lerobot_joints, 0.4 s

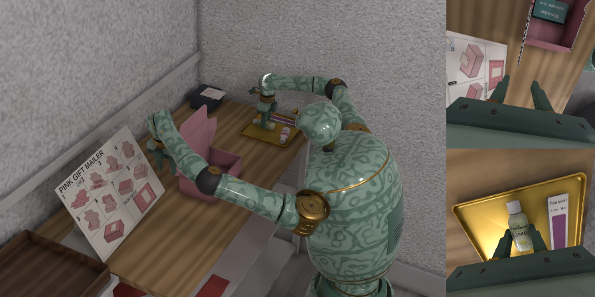R joints 124 61 -111 75 131 -102 44, 595 -469 823, -1 0 -100, 0 -100 0, 35. L joints 129 23 -97 54 152 -122 -17, 674 197 979, 0 -11 -99, -100 0 0, 45. Torso joints 146. Base. Camera -323 1626 2276, 39 -72 -57, -88 -48 1
{"right_j1.pos": 123.8, "right_j2.pos": 60.7, "right_j3.pos": -111.2, "right_j4.pos": 74.6, "right_j5.pos": 130.7, "right_j6.pos": -101.7, "right_j7.pos": 43.6, "right_grip.pos": 31, "left_j1.pos": 128.9, "left_j2.pos": 23.4, "left_j3.pos": -96.8, "left_j4.pos": 53.5, "left_j5.pos": 151.7, "left_j6.pos": -121.9, "left_j7.pos": -16.7, "left_grip.pos": 41, "t1.pos": 146.4, "forward.pos": 0.0, "left.pos": 0.0, "turn_left.pos": 0.0}

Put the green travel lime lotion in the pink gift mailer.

{"right_j1.pos": 127.7, "right_j2.pos": 60.6, "right_j3.pos": -110.6, "right_j4.pos": 74.3, "right_j5.pos": 134.1, "right_j6.pos": -107.4, "right_j7.pos": 46.1, "right_grip.pos": 29, "left_j1.pos": 129.0, "left_j2.pos": 23.5, "left_j3.pos": -96.8, "left_j4.pos": 53.7, "left_j5.pos": 151.7, "left_j6.pos": -121.8, "left_j7.pos": -16.7, "left_grip.pos": 41, "t1.pos": 146.5, "forward.pos": 0.1, "left.pos": 0.0, "turn_left.pos": 0.0}
